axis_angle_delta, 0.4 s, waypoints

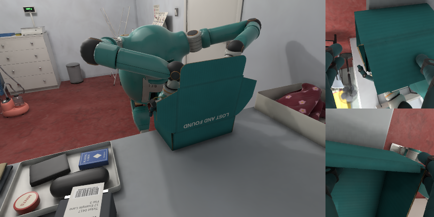R 487 -116 817, -23 -18 -96, -92 -29 28, 116, tips 0 -67 145, 12 66 147, -12 66 147. L 465 137 895, 29 -64 -71, 95 10 30, 116, tips 0 67 145, 12 -65 147, -12 -65 147. Base. Camera 1148 -337 1238, -84 29 -46, 34 94 -4

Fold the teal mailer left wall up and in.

right position: -0.2 -0.5 -1.7; rotation: -0.41 0.91 -0.11 4.5; gripper: 12.3; thumb: 0.0 -0.8 -0.1; index: 0.0 -0.1 0.1; middle: 0.0 0.0 0.0
left position: 1.5 -0.5 -1.2; rotation: 0.54 -0.84 -0.11 7.2; gripper: 11.6; thumb: 0.0 -0.1 0.0; index: 0.0 0.0 0.0; middle: 0.0 0.0 0.0
